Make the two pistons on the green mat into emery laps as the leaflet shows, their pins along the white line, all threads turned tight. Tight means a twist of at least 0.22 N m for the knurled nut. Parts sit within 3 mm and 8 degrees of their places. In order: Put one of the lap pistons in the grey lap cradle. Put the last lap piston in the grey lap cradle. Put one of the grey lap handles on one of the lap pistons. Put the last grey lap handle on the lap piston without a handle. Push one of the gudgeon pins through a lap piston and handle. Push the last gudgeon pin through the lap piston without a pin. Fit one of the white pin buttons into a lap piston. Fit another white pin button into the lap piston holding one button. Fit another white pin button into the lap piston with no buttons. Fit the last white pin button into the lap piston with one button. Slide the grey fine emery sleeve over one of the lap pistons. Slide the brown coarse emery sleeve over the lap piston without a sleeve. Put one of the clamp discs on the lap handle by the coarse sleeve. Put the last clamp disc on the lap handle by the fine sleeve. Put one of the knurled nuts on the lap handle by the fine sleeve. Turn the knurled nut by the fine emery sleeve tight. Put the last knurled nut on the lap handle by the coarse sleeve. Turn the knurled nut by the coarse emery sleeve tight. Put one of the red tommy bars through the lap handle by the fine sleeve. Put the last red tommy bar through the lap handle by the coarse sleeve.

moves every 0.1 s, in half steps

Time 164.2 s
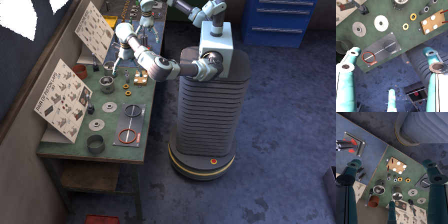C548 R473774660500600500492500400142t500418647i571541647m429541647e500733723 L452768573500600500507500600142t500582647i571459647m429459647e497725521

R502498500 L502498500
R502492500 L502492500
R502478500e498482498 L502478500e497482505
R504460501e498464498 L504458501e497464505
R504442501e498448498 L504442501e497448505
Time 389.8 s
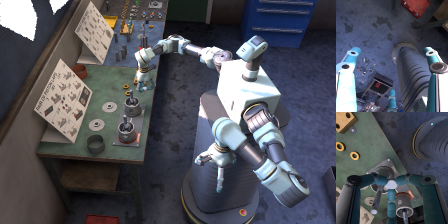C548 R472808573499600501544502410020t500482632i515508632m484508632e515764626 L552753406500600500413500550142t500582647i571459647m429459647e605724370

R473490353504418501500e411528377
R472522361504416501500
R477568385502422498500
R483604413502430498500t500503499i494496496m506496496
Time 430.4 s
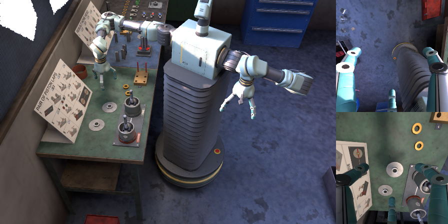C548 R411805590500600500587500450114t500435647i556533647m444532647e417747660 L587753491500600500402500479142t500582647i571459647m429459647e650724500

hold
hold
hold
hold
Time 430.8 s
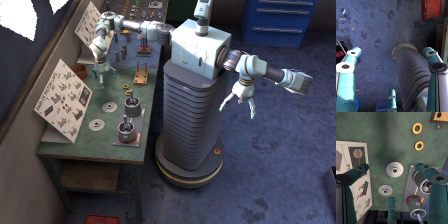C548 R411805590500600500587500450114t500435647i556533647m444532647e417747660 L587753491500600500402500479142t500582647i571459647m429459647e650724500

hold
hold
R489500516
R473502531
R449506559
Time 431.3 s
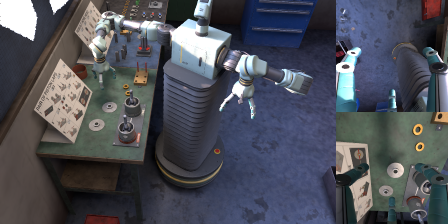C548 R410806592500600500587500450114t500435647i556533647m444532647e417747662 L587753491500600500402500479142t500582647i571459647m429459647e650724500

R430510583
R414514601
R408514610
R403514611500502502500
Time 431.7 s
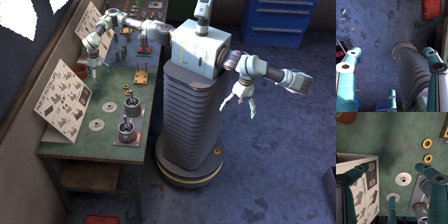C548 R397808606501600500587499450114t500435647i556533647m444532647e422747672 L587753491500600500402500479142t500582647i571459647m429459647e650724500

R403514611500506502500
R403514611500512502500
R405514611500520500500
R405514611502528502500
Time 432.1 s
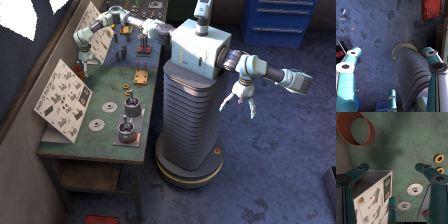C548 R380811624501600499584499446114t500435647i556533647m444532647e426747678 L587753491500600500402500479142t500582647i571459647m429459647e650724500

R405516611502534502500
R406522609502534502500
R409530604502532502500
R422546592502526502500
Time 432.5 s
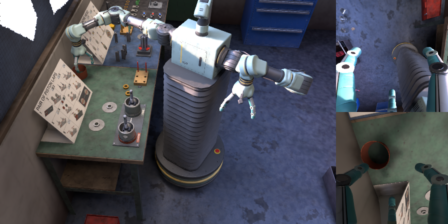C548 R364815642501600500572499431114t500435647i556533647m444532647e425747676 L587753491500600500402500479142t500582647i571459647m429459647e650724500

R437560575502520502500
R459560551
R476550528500506502500
R491530512500504502500
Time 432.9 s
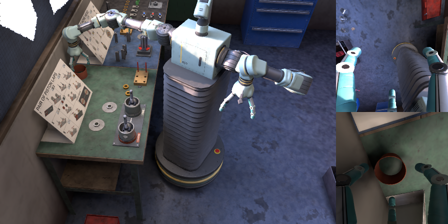C548 R356824652501600500566499425114t500435647i556533647m444532647e422750670 L587753491500600500402500479142t500582647i571459647m429459647e650724500

hold
hold
hold
hold
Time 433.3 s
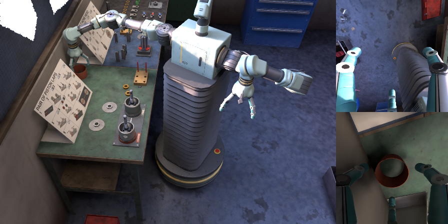C548 R355827653500600500565500424114t500435647i556533647m444532647e421750670 L587753491500600500402500479142t500582647i571459647m429459647e650724500

hold
R502496500
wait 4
R504496499
hold
hold
hold
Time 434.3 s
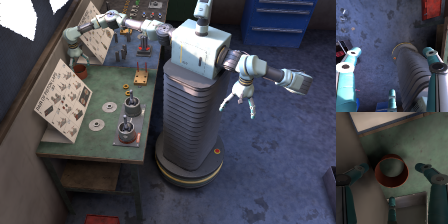C548 R355827652500600500565500424114t500435647i556533647m444532647e421750670 L587753491500600500402500479142t500582647i571459647m429459647e650724500

R502506500
R502518500
R502530498
R504536499
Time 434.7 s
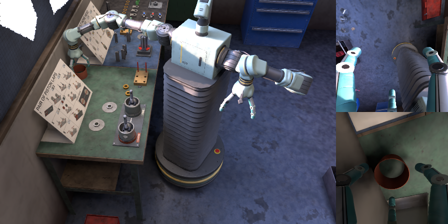C548 R355828652500600500565500424114t500435647i556533647m444532647e421751669 L587753491500600500402500479142t500582647i571459647m429459647e650724500

R502534498
R504526501
hold
hold
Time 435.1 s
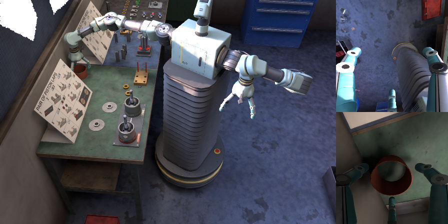C548 R355834652500600500565500424114t500435647i556533647m444532647e420752668 L587753491500600500402500479142t500582647i571459647m429459647e650724500

hold
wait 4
R500498502t500505500i497498500m503498500
hold
Ri497498500
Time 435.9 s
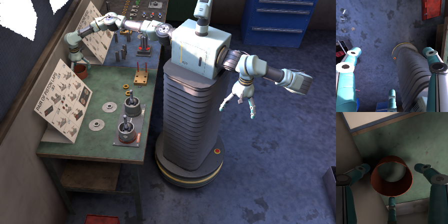C548 R355835652500600500565500424109t500438647i554531647m446531647e420752667 L587753491500600500402500479142t500582647i571459647m429459647e650724500

Rt500502500i497498500m503498500
Ri497498500
Rt500502500i497498500m503498500
Rt500503500i496498500m503498500
Rt500503500i496498500m503498500
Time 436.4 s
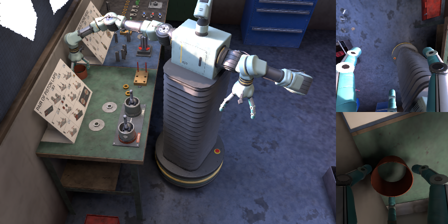C548 R355835652500600500565500424099t500442647i549528647m450529647e420752667 L587753491500600500402500479142t500582647i571459647m429459647e650724500

Rt500503500i496498500m503498500
Rt500503500i496498500m503498500
Rt500503500i496498500m504498500
Rt500503500i496498500
Rt500499500i499500500m500500499
Rt500504500i493496499m507496499
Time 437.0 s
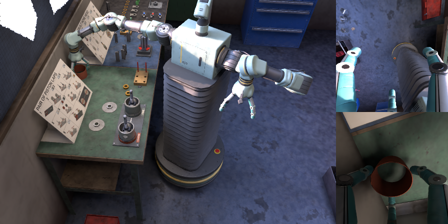C548 R355835652500600500565500424092t500445647i546527647m453527647e420752667 L587753491500600500402500479142t500582647i571459647m429459647e650724500

Rt500510499i486492498m514492498
Rt500514499i482489497m518490498
hold
hold
R504482499
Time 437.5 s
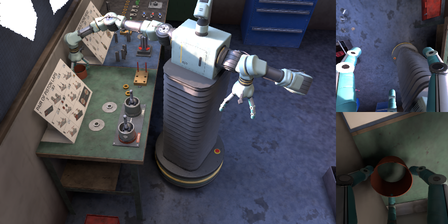C548 R355835652500600500565500424088t500446647i544525646m455525646e420752667 L587753491500600500402500479142t500582647i571459647m429459647e650724500

R512466492
R537450471500494502500
R565444444500486502500
R592442419500478500500
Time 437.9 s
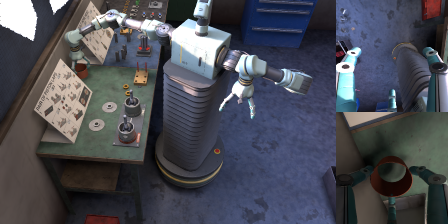C548 R359829648500600500567500426088t500446647i544525646m455525646e423749673 L587753491500600500402500479142t500582647i571459647m429459647e650724500

R608442404500472500500
R616442395500466500500
R618442392500458500500
R620444392500450498500
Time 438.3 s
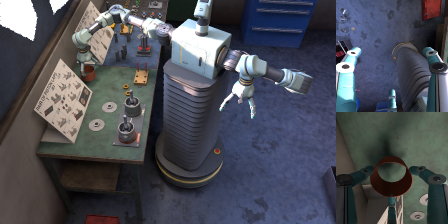C548 R377820632499600500580501439088t500446647i544525646m455525646e427746680 L587753491500600500402500479142t500582647i571459647m429459647e650724500

R620446392500442498500
R617446389500430498500
R615446387498422498500
R610444384498414498500
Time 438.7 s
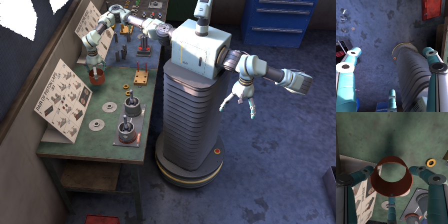C548 R396811613499600500596501472088t500446647i544525646m455525646e426746677 L587753491500600500402500479142t500582647i571459647m429459647e650724500

R606446381498408498500
R601446376500402500500e449512404 Le498498500
R598446373500398500500
R590444370500398500500
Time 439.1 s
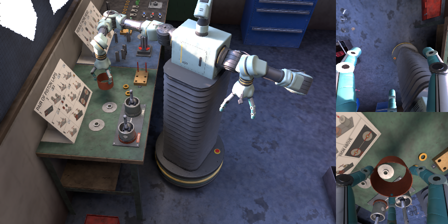C548 R413803593499600499597501526088t500446647i544525646m455525646e418748663 L587753491500600500402500479142t500582647i571459647m429459647e650724500

R587444369500398500500m515490498
R581444366500402500500
R579444363500408500500
R574444360498416500500
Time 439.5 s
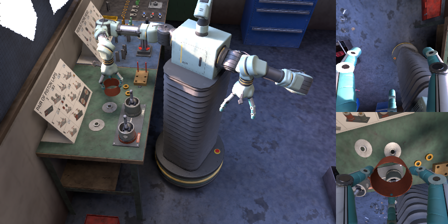C548 R427794571500600500567500574088t500446647i544525646m455525646e411747638 L587753491500600500402500479142t500582647i571459647m429459647e650724500

R571444357498424502500
R569444357498434502500
R567446357500442502500
R567450357500452500500
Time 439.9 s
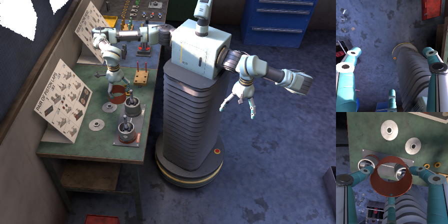C548 R438785546499600499533501594088t500446647i544525646m455524646e412743610 L587753491500600500402500479142t500582647i571459647m429459647e650724500

R565458356500458500500
R560480369498468500500
R550510388498474500500
R534542425498482502500
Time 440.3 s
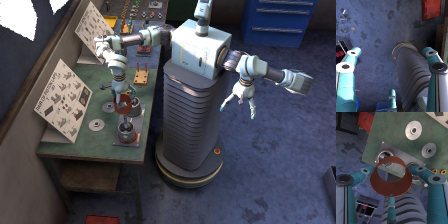C548 R448781524500600500512500599088t500446647i544525646m455525646e420740586 L587753491500600500402500479142t500582647i571459647m429459647e650724500

R518566461
R507574487498494500500i485490498m516492498
R500576500498498500500
R499574504
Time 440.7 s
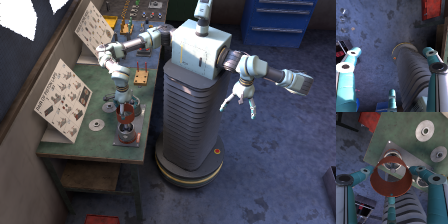C548 R450793518500600499507501600088t500446647i544525646m455525646e422750582 L587753491500600500402500479142t500582647i571459647m429459647e650724500

R499574504
R500568502e508570502
R500562502e507562504
R499548504e508550502
